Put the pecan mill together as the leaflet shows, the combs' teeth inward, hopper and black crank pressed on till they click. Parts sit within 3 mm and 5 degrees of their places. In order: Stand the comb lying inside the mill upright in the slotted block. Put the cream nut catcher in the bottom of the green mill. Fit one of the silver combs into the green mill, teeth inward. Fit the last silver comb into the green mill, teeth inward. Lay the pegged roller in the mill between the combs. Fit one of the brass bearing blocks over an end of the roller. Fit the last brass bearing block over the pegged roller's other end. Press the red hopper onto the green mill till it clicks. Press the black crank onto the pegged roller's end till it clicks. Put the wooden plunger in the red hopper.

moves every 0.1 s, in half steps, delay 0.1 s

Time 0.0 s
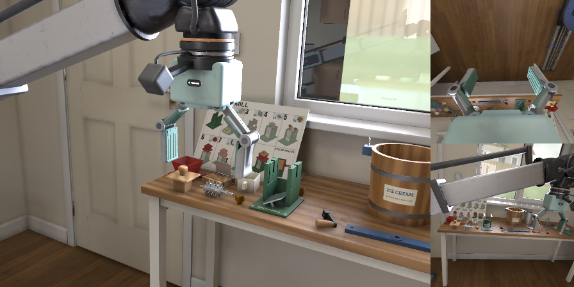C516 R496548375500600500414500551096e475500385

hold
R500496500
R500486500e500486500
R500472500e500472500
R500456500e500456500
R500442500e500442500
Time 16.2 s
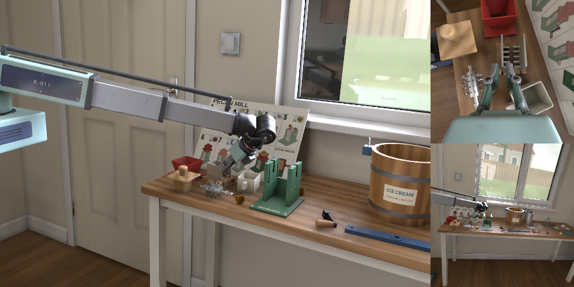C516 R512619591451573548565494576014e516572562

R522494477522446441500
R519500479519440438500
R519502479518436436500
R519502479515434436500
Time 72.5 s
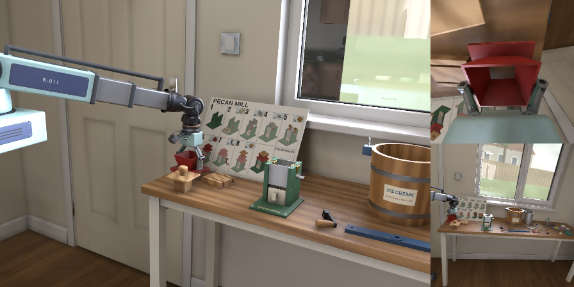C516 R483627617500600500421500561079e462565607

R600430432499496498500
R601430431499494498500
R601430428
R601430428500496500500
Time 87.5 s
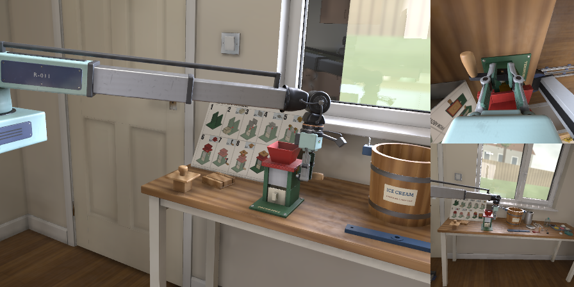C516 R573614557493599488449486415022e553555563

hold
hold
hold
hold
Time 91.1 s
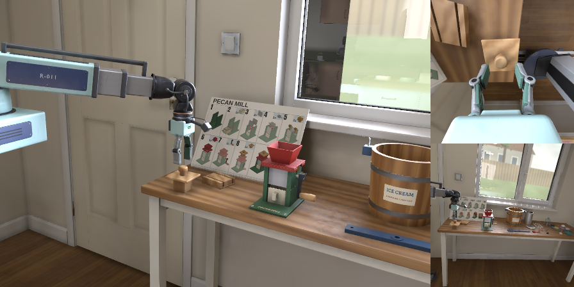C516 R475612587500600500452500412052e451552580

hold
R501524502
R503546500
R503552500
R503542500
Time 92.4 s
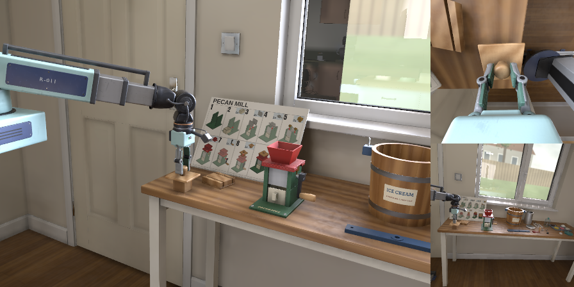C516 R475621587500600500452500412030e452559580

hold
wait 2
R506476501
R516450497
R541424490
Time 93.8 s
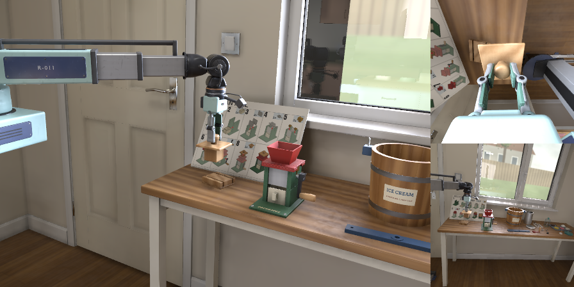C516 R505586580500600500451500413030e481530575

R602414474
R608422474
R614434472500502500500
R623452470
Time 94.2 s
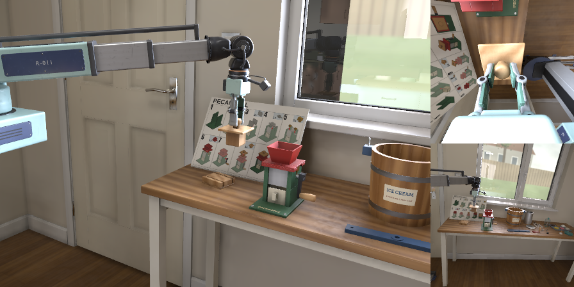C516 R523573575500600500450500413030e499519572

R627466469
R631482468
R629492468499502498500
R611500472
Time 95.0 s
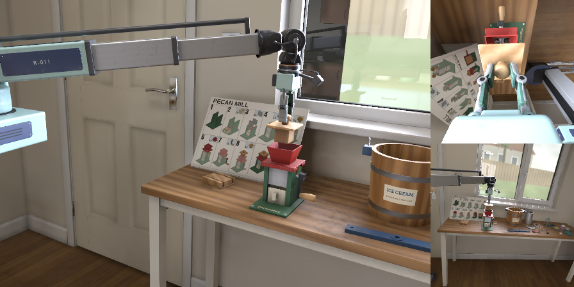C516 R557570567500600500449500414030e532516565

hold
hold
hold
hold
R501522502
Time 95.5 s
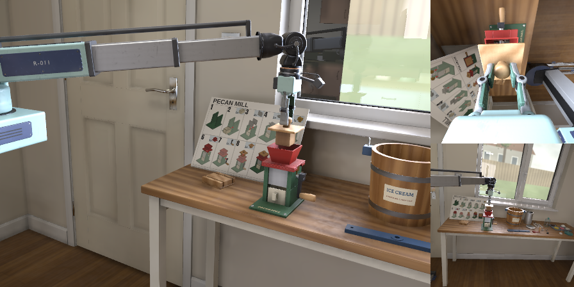C516 R557572567500600500449500414030e532517565

R501544502
R501562502
R498564501
R498550501
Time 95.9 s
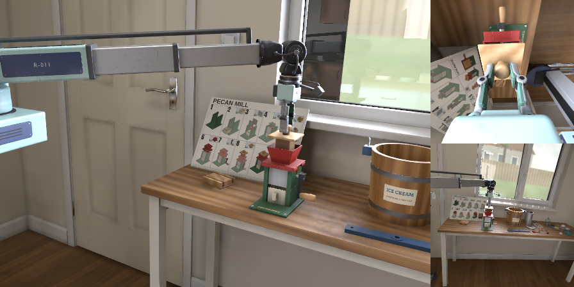C516 R557580567500600500449500414030e532525565

R498538501
R500520500
hold
hold
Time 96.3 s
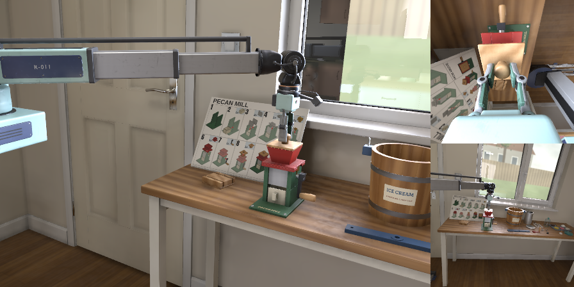C516 R557585567500600499449500414030e532529565

hold
hold
R500500500502500499516
hold
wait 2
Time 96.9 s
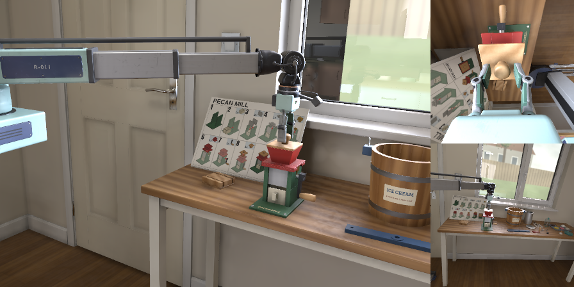C516 R557585567500600500449500414046e532529565

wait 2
R500480500
R500456500
R500432500
R500420500
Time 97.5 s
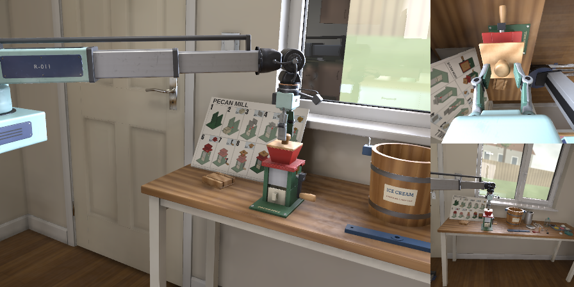C516 R557581567501600500449500414046e532524565

R500426500
R500438500
R500462500
hold
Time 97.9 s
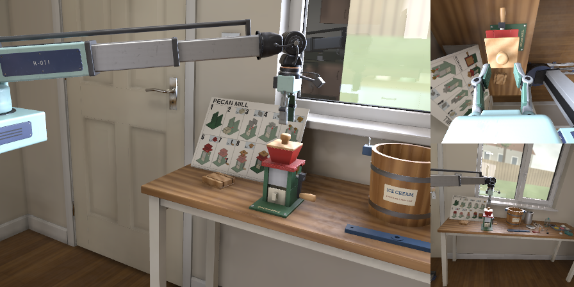C516 R557569567501600500449500414046e532514565

hold
hold
hold
hold
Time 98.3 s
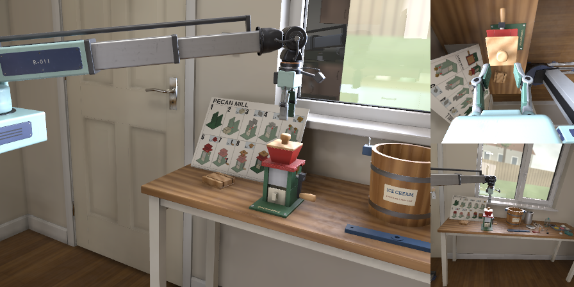C516 R557568567500600500449500414046e532514565

hold
hold
hold
hold
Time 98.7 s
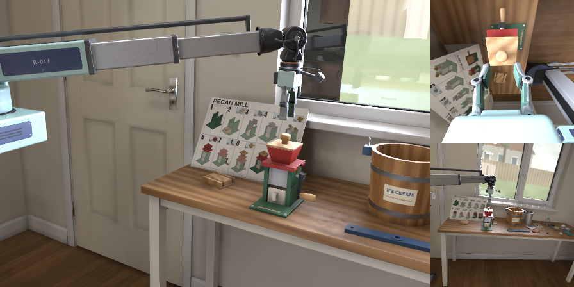C516 R557568567500600500449500414046e532514565

hold
hold
hold
hold
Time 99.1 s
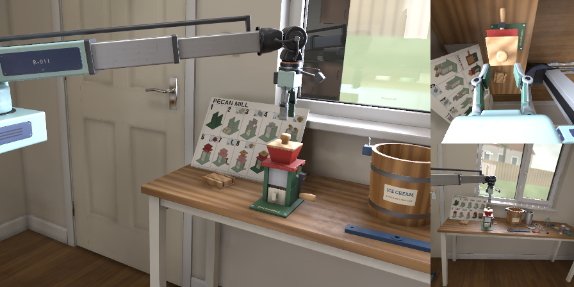C516 R557568567500600500449500414046e532514565

done
